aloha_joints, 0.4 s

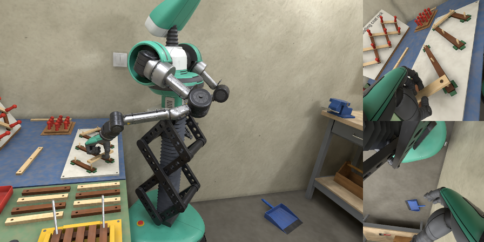R joints -55 10 0 132 0 -109 0, -56 -262 -18, -94 -18 -28, 29 -4 -95, 96, tips 15 -12 123, 21 106 124, 4 106 125, -13 107 122, -28 104 102. L joints -66 0 54 132 79 -54 -53, 105 435 50, 1 0 -100, -100 6 -1, 7, tips 18 -31 106, 18 -62 108, 6 -44 67, -10 -41 60, -22 -41 55. Torso joints 317. Base. Camera -528 1099 557, 36 -87 -34, -91 -41 9
[-1.149, -0.004, 0.939, 2.309, 1.385, -0.942, -0.919, 0.08, 0.018, -0.031, 0.106, 0.018, -0.062, 0.108, 0.006, -0.044, 0.067, -0.010, -0.041, 0.060, -0.022, -0.041, 0.055, -0.963, 0.183, -0.004, 2.299, 0.000, -1.908, -0.002, 1.00, 0.015, -0.012, 0.123, 0.021, 0.106, 0.124, 0.004, 0.106, 0.125, -0.013, 0.107, 0.122, -0.028, 0.104, 0.102, 0.317, 0.000, 0.000, 0.000]

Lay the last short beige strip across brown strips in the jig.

[-1.128, -0.012, 0.944, 2.299, 1.377, -0.970, -0.925, 0.05, 0.018, -0.032, 0.105, 0.019, -0.059, 0.107, 0.006, -0.044, 0.067, -0.011, -0.041, 0.060, -0.021, -0.041, 0.054, -0.964, 0.183, -0.004, 2.300, 0.000, -1.909, -0.002, 1.00, 0.015, -0.012, 0.123, 0.021, 0.106, 0.124, 0.004, 0.106, 0.125, -0.013, 0.107, 0.122, -0.028, 0.104, 0.102, 0.316, 0.000, 0.000, 0.000]
